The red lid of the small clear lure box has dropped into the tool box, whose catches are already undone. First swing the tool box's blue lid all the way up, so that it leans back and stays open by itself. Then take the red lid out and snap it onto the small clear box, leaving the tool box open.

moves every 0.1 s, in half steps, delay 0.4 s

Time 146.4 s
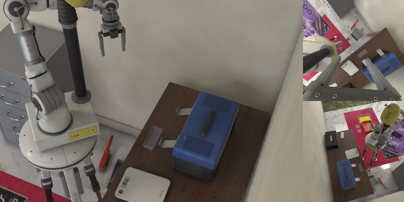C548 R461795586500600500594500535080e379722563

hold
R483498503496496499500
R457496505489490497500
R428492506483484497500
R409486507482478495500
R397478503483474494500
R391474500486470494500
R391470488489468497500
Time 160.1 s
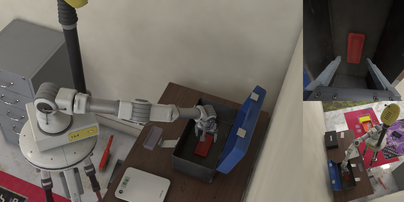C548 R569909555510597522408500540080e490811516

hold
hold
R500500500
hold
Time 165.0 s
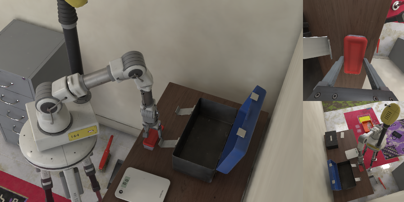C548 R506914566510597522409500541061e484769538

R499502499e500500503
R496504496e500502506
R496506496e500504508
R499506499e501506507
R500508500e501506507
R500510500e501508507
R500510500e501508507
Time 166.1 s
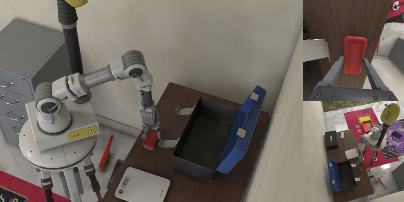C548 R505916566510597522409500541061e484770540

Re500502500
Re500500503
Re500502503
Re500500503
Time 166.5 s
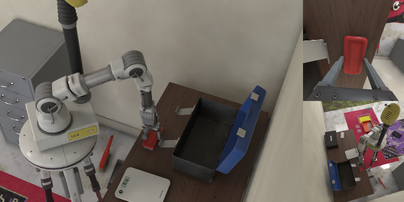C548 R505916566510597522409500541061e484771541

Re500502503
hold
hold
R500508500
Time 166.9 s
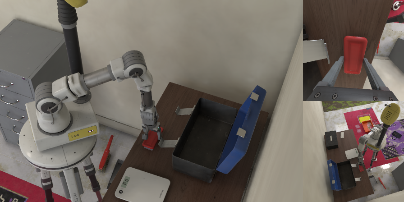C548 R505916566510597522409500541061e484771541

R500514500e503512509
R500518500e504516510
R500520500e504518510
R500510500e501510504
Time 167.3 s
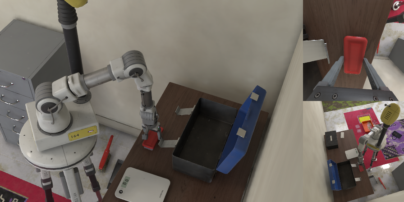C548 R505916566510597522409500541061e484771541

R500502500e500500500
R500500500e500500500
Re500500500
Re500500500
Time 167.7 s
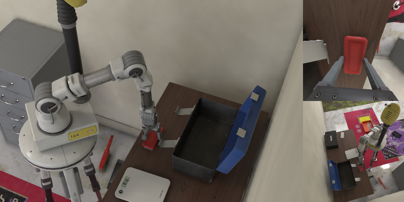C548 R505917566511597522409500541061e484771542

Re500500500
Re501500499
Re500500500
hold
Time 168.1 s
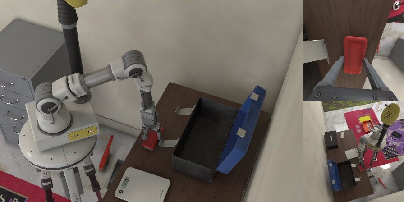C548 R505917566510597522409500541061e484771542

hold
hold
R500500500500500500510
R500500500500500500509
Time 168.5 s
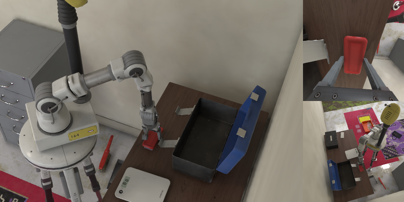C548 R505917566510597522409500541061e484771542

hold
hold
R500486500
R500460500
R500430500
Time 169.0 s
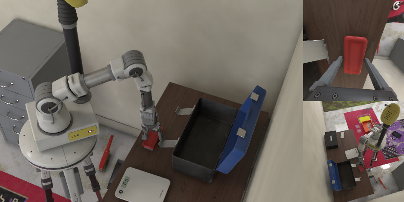C548 R505917566510597522409500541070e484771542

R500410500
R500408500e478444388
R500418500e478458396
R501446499e483474433
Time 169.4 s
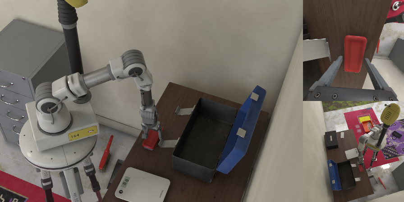C548 R505913566510597522409500541070e483768539

R499476501e492490472
Re499500490
R500500500501500501500e501502499
hold
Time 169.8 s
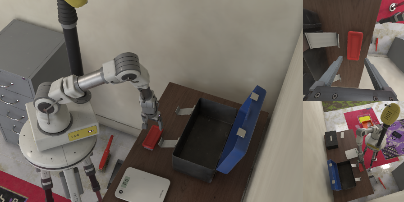C548 R505895565511597522409501541070e478756521

hold
hold
hold
hold
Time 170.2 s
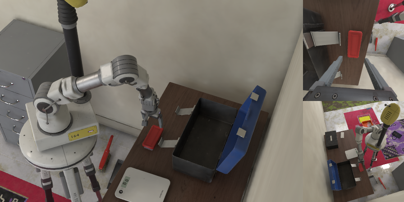C548 R505892566510597522409500541070e477754517

hold
hold
hold
hold
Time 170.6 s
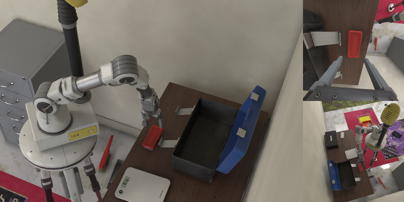C548 R505892565510597522409500541070e477754517

hold
hold
hold
hold
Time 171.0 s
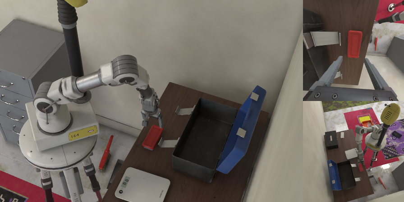C548 R505892565510597522409500541070e477754517

done
